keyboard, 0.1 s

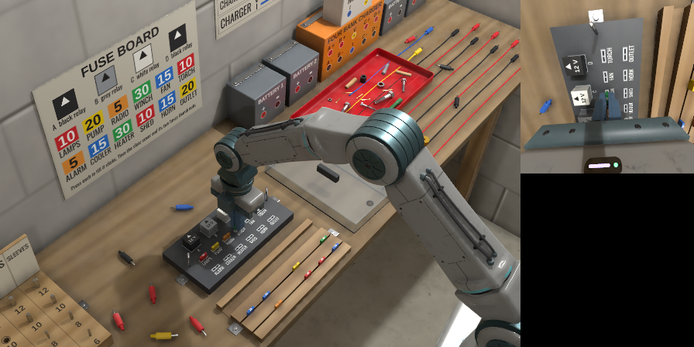R -37 1106 912, 0 100 0, 75 0 -66, 4. Base. Camera 1150, 1 72 69, 100 -1 0

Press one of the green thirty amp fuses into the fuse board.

> f4 x4
